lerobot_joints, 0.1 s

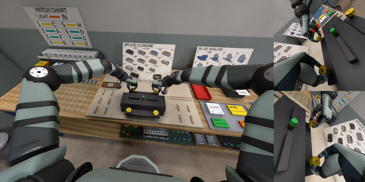R joints 130 18 30 96 7 -13 -51, 563 -80 102, 0 0 -100, 68 73 -1, 12, tips 13 23 104, 12 58 105, 5 38 53, -8 36 47. L joints 114 30 58 85 32 -26 -87, 566 84 103, 0 1 -100, -39 92 0, 12, tips 14 -23 104, 12 -58 106, 5 -38 53, -9 -36 47. Torso joints 675. Base. Head 6 49. Camera 132 8 586, 65 7 -75, 10 -99 0
{"right_j1.pos": 130.4, "right_j2.pos": 17.8, "right_j3.pos": 29.5, "right_j4.pos": 96.0, "right_j5.pos": 7.4, "right_j6.pos": -13.3, "right_j7.pos": -50.7, "right_grip.pos": 15, "right_thumb_x.pos": 13.3, "right_thumb_y.pos": 22.8, "right_thumb_z.pos": 104.1, "right_index_x.pos": 12.3, "right_index_y.pos": 58.0, "right_index_z.pos": 104.8, "right_middle_x.pos": 5.5, "right_middle_y.pos": 37.6, "right_middle_z.pos": 52.7, "right_ring_x.pos": -8.2, "right_ring_y.pos": 35.7, "right_ring_z.pos": 47.2, "left_j1.pos": 114.1, "left_j2.pos": 29.8, "left_j3.pos": 57.9, "left_j4.pos": 85.0, "left_j5.pos": 31.9, "left_j6.pos": -25.8, "left_j7.pos": -87.1, "left_grip.pos": 15, "left_thumb_x.pos": 14.4, "left_thumb_y.pos": -22.7, "left_thumb_z.pos": 104.4, "left_index_x.pos": 12.4, "left_index_y.pos": -57.6, "left_index_z.pos": 105.6, "left_middle_x.pos": 5.4, "left_middle_y.pos": -38.0, "left_middle_z.pos": 52.9, "left_ring_x.pos": -8.7, "left_ring_y.pos": -36.3, "left_ring_z.pos": 46.8, "t1.pos": 675.3, "forward.pos": 0.0, "left.pos": 0.0, "turn_left.pos": 0.0, "pan.pos": 5.9, "tilt.pos": 48.8}

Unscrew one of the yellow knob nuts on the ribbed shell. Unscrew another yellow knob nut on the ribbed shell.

{"right_j1.pos": 125.8, "right_j2.pos": 17.4, "right_j3.pos": 27.1, "right_j4.pos": 85.0, "right_j5.pos": -3.5, "right_j6.pos": -33.2, "right_j7.pos": -69.9, "right_grip.pos": 0, "right_thumb_x.pos": 13.8, "right_thumb_y.pos": 34.8, "right_thumb_z.pos": 101.2, "right_index_x.pos": 14.6, "right_index_y.pos": 44.3, "right_index_z.pos": 101.0, "right_middle_x.pos": 5.5, "right_middle_y.pos": 37.6, "right_middle_z.pos": 52.6, "right_ring_x.pos": -8.2, "right_ring_y.pos": 35.0, "right_ring_z.pos": 47.9, "left_j1.pos": 115.1, "left_j2.pos": 32.0, "left_j3.pos": 61.5, "left_j4.pos": 95.3, "left_j5.pos": 38.9, "left_j6.pos": -3.9, "left_j7.pos": -62.2, "left_grip.pos": 0, "left_thumb_x.pos": 12.3, "left_thumb_y.pos": -35.1, "left_thumb_z.pos": 100.3, "left_index_x.pos": 14.8, "left_index_y.pos": -41.8, "left_index_z.pos": 101.3, "left_middle_x.pos": 5.4, "left_middle_y.pos": -38.0, "left_middle_z.pos": 52.9, "left_ring_x.pos": -8.7, "left_ring_y.pos": -36.3, "left_ring_z.pos": 46.8, "t1.pos": 675.3, "forward.pos": 0.0, "left.pos": 0.1, "turn_left.pos": 0.0, "pan.pos": 5.9, "tilt.pos": 48.8}
